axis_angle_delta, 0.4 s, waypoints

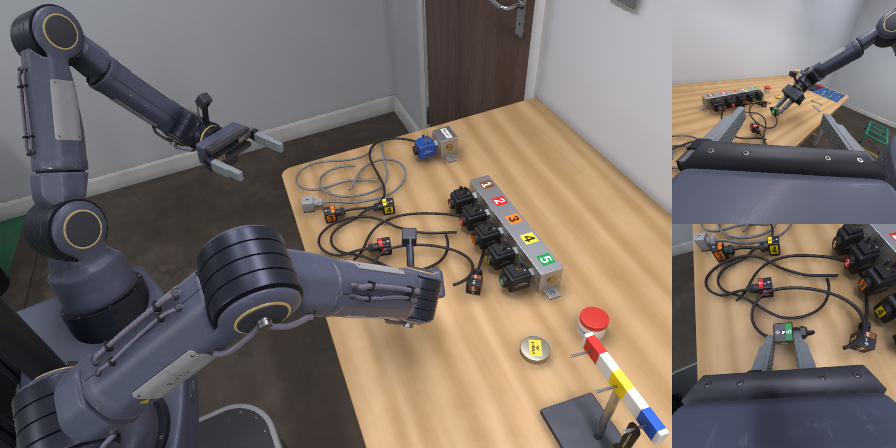R 607 -58 57, 24 66 -71, 94 -34 0, 27. L 435 234 232, 52 -85 -9, -84 -53 11, 110. Camera 351 -639 835, 17 70 -69, 92 -37 -15

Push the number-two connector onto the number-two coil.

right position: 0.0 0.1 6.1; rotation: 0.23 -0.27 0.93 0.5; gripper: 0.0
left position: 0.0 0.0 0.0; rotation: 0.25 -0.93 -0.29 0.1
